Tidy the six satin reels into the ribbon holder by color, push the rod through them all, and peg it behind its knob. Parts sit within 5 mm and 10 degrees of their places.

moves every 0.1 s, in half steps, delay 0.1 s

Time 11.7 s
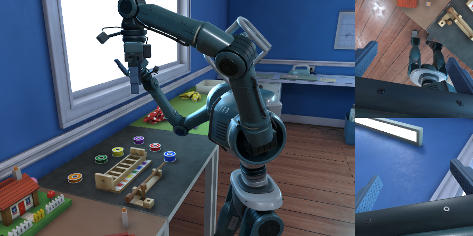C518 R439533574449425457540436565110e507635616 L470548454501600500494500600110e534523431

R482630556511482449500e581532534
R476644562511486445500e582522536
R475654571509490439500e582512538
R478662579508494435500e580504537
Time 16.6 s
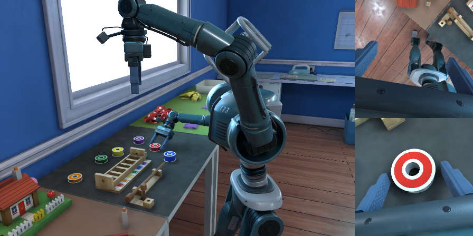C518 R466676639452568445425500567082e561635638 L470548454501600500494500600110e534523431

hold
hold
hold
hold
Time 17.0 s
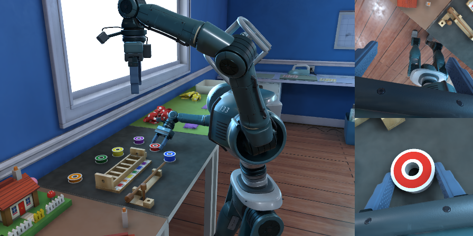C518 R466676639452568445425500567063e561635638 L470548454501600500494500600110e534523431

hold
R500500500500500500494
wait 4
R500486500
R499466498499502498500
R493440488495508493500
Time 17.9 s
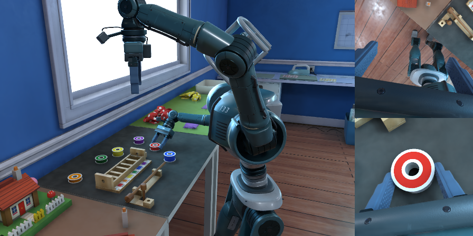C518 R466674639451568445426500567063e562634638 L470548454501600500494500600110e534523431

R488420473490518485500
R476416451481532471500e494462524
R469426433472546459500e483456528
R461442418468554454500
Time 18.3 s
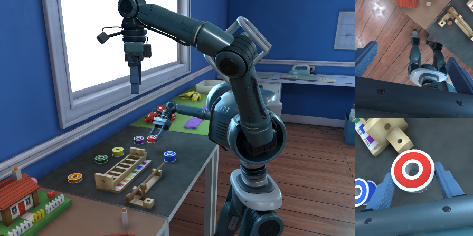C518 R464660633452570447436513576062e562629642 L470548454501600500494500600110e534523431

R459454413467558452500
R458464409467558450500
R457470407467558450500
R460478415470554454500
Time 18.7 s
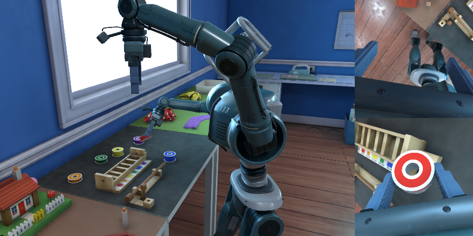C518 R455650615457575450480547586062e553618647 L470548454501600500494500600110e534523431

R465484423474550458500e437492496
R465488423473548461500e432546472
R459490413469552456500e418564456
R456492405469556452500
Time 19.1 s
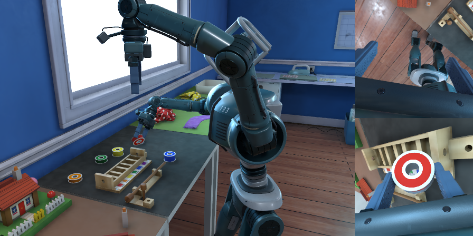C518 R448646598463578450528561574062e539616647 L470548454501600500494500600110e534523431

R455492402469558450500
R454494400467560450500
R455496402467558450500
R455500402469558450500
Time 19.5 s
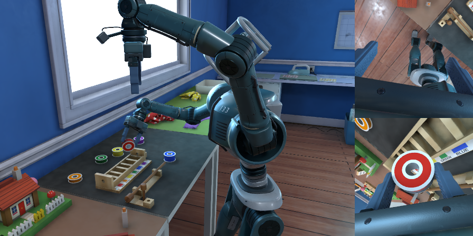C518 R437645575470578446578553533062e521626635 L470548454501600500494500600110e534523431

R455504402469558450500
R455510402469558450500
R456518403469558452500
R458530411474550458500
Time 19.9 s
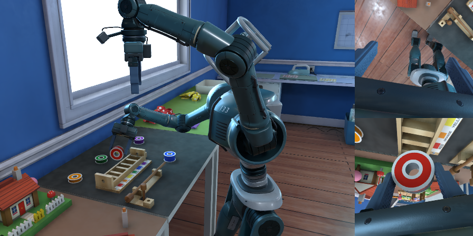C518 R428646554475576440597522488062e506631619 L470548454501600500494500600110e534523431

R465546423481536471500
R474552448487522483500
R488548474493512492500
R495534493
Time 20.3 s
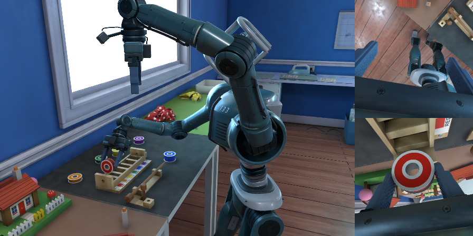C518 R422654540475573437594501465062e500636606 L470548454501600500494500600110e534523431

R499516498
R500504500
hold
hold
R501504502504500499500
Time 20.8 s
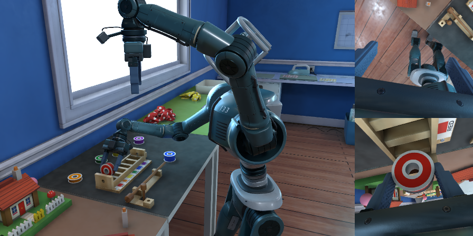C518 R421658539475573436593500463062e501637605 L470548454501600500494500600110e534523431

R503508501508500497500
R503516501509500497500
R503524501509500495500
R502526499
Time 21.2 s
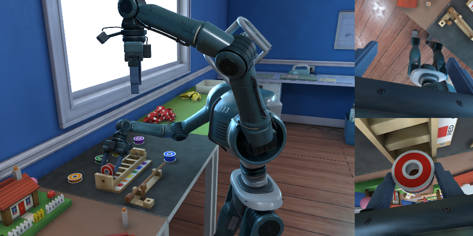C518 R421660540476576440593500463062e500637604 L470548454501600500494500600110e534523431

R500524500
R500522500
R501516502
R500510500
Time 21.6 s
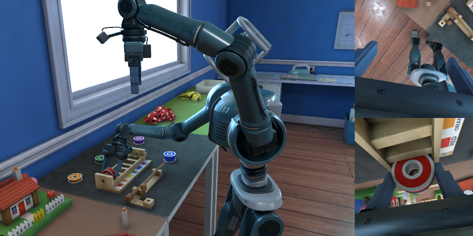C518 R421664540477578441593499463062e501638603 L470548454501600500494500600110e534523431

hold
hold
hold
R500498500500500500520
hold
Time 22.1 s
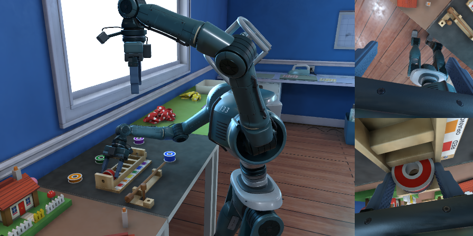C518 R421666540477578441593499463062e501638603 L470548454501600500494500600110e534523431

hold
hold
hold
hold
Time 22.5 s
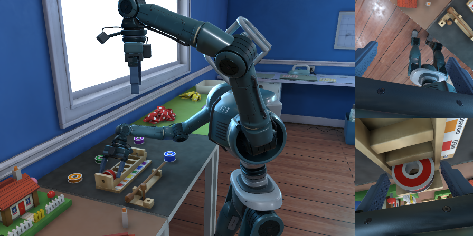C518 R421666540477578441593499463082e501638603 L470548454501600500494500600110e534523431

R500492500501500502500
R500476500503498503500
R497460503510486509500
R494450507522468520500
R487448511533450531500
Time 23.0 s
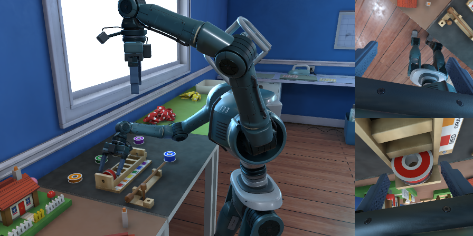C518 R421662540477579443594503466082e499636604 L470548454501600500494500600110e534523431

R479452518539440537500
R469464524542438538500
R460476530542438540500
R456488531543436542500
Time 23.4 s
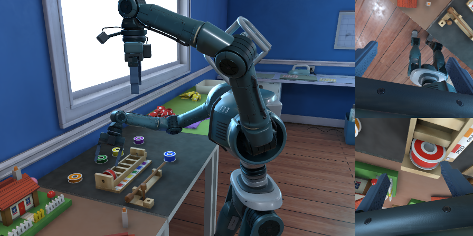C518 R417652544477587456595530510082e492626604 L470548454501600500494500600110e534523431

R452498533542436540500
R450506533542436540500
R450512531545434541500e491474503
R451518529545434541500
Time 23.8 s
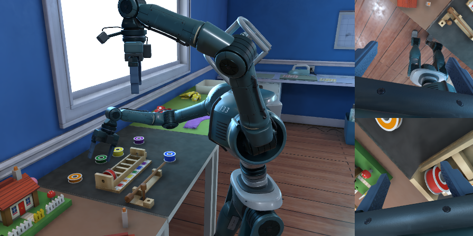C518 R407651550468590470567544560082e488619603 L470548454501600500494500600110e534523431

R451522524543436542500
R454530519543436542500
R456534514542436540500
R460540508542438538500
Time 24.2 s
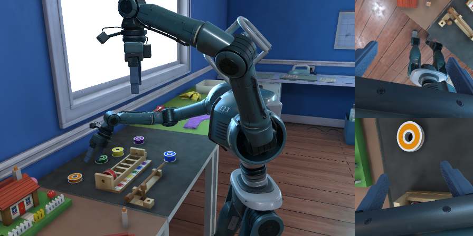C518 R397656555453586480517531593082e488617603 L470548454501600500494500600110e534523431

R465544502539442537500
R472544500530456529500
R480538497517474517500
R488526496
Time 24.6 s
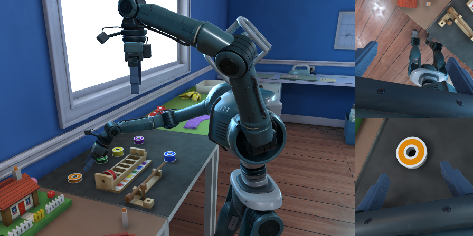C518 R390664557442579481476506597082e488620603 L470548454501600500494500600110e534523431

R495512498503498501500
hold
R500498500500500500500
R502500499
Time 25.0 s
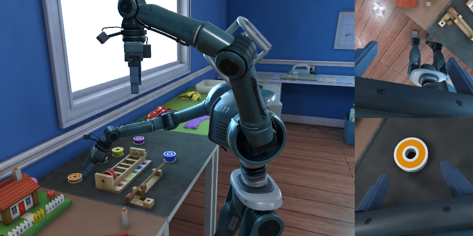C518 R388668556439577480469500595082e488621601 L470548454501600500494500600110e534523431

hold
hold
R490508497
R480520492
R469528486
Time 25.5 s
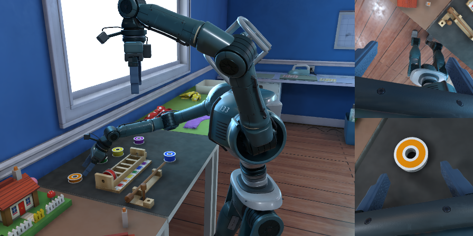C518 R387669556439577480469500595082e488621600 L470548454501600500494500600110e534523431

R465532485
R467528487
R473520491
R485510495
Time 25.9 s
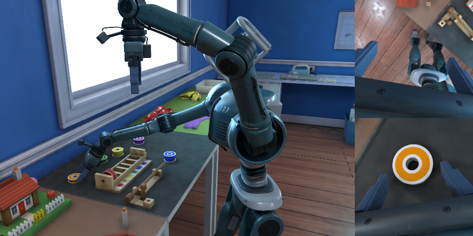C518 R381675553439577480468500595082e484620588 L470548454501600500494500600110e534523431

R495502498
hold
hold
R500500500500500500477
hold
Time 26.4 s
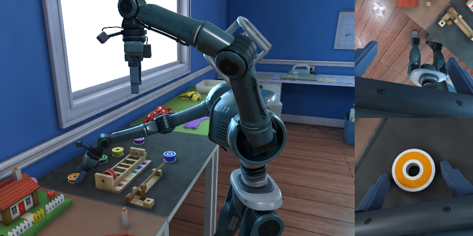C518 R379676552439577480469500595082e483619583 L470548454501600500494500600110e534523431

hold
hold
hold
hold
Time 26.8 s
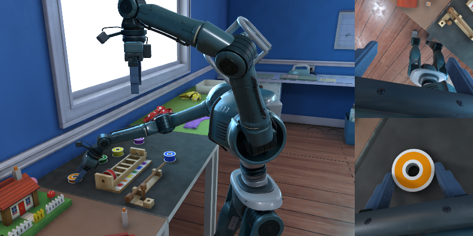C518 R379676552439577480469500595063e483619583 L470548454501600500494500600110e534523431

R500500500500500500494
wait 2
R500486500
R503470501497504497500
R509454501487516488500
R515446501474530476500
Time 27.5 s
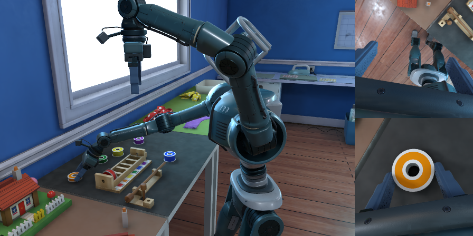C518 R379673552440577480469501595063e483618585 L470548454501600500494500600110e534523431

R525444497464544466500
R533452496458552460500e496476518
R542460497455554459500e499484526
R548464497455554459500
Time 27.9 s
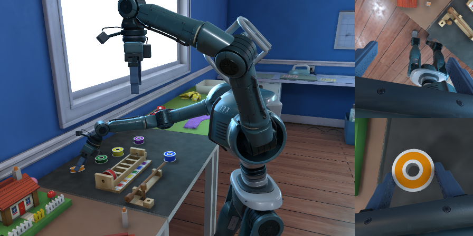C518 R383664552449583478495523597063e482614589 L470548454501600500494500600110e534523431

R552470496457554458500
R555476494457554458500
R557480494454554457500
R556482496454554457500
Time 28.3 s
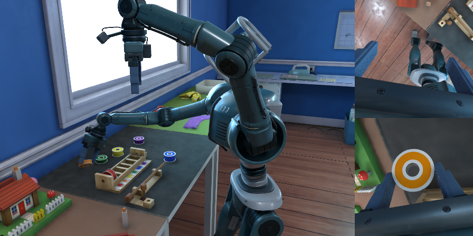C518 R394656551465588466547547574063e484615595 L470548454501600500494500600110e534523431

R555486494455554459500
R557488494455554459500
R557490494455554459500e538536546
R557492494454554457500
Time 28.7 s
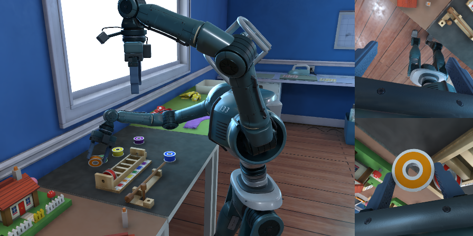C518 R406652550474583450583545532063e490621604 L470548454501600500494500600110e534523431

R555494494456554457500
R554500495457554458500
R552510496461548463500
R546522498465540470500
